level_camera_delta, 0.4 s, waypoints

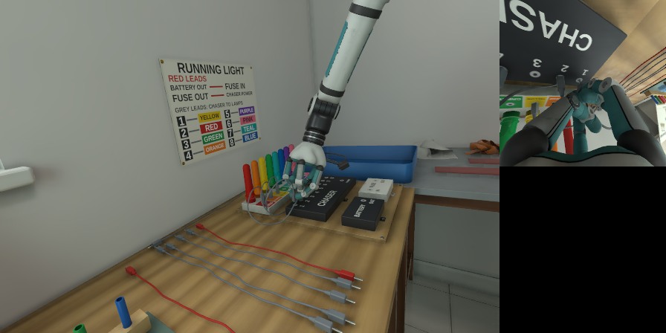R 97 256 627, -42 89 -19, -80 -46 -39, 19, tips 0 29 98, 9 0 142, 11 -8 118, 0 -11 116, -13 0 144. Base. Camera 319, -3 24 97, 99 13 0

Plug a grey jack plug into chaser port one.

R502502500501500501499t500499502i491499495m495499499r509499489l513500492 B500500500
